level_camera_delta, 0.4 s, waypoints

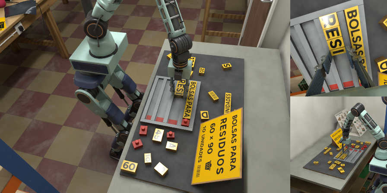R 96 811 725, 0 100 0, 96 0 -27, 43. Base. Camera 869, -6 75 66, 100 8 0

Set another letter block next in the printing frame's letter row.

R500500500501500499515 B500500500
